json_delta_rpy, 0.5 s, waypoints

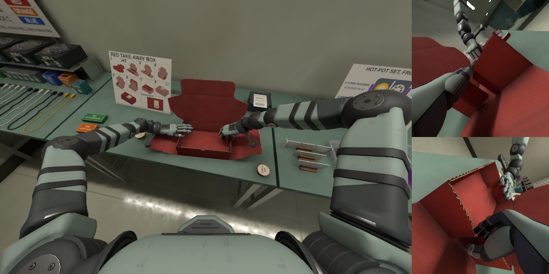R 532 -109 859, 19 -3 -98, 18 98 0, 22, tips 13 22 104, 18 56 105, 3 56 105, -10 57 102. L 555 136 834, 5 -48 -88, -10 87 -48, 25, tips 46 -86 64, 22 -120 81, 3 -129 85, -14 -122 81. Base. Head 0 54. Camera 127 -1 1431, 59 0 -81, 0 -100 0

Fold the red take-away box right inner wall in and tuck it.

{"right": {"position": {"x": -2.7, "y": -12.9, "z": 68.5}, "rotation": {"roll": -0.1, "pitch": 0.6, "yaw": -0.4}, "thumb": {"thumb_x": 0.0, "thumb_y": -0.2, "thumb_z": 0.0}, "index": {"index_x": 0.0, "index_y": -0.3, "index_z": 0.0}, "middle": {"middle_x": 0.1, "middle_y": 0.0, "middle_z": 0.0}, "ring": {"ring_x": 0.0, "ring_y": 0.2, "ring_z": 0.1}}, "left": {"position": {"x": -4.2, "y": 2.3, "z": -9.9}, "rotation": {"roll": 0.6, "pitch": -0.1, "yaw": -0.1}, "grip": 0.37, "thumb": {"thumb_x": 7.3, "thumb_y": 4.0, "thumb_z": 1.4}, "index": {"index_x": 0.1, "index_y": -0.1, "index_z": -0.2}, "middle": {"middle_x": 0.0, "middle_y": 0.0, "middle_z": -0.1}, "ring": {"ring_x": 0.3, "ring_y": -0.6, "ring_z": 0.5}}, "base": {"forward": 0.1, "left": 0.3, "turn_left": 0.0}}
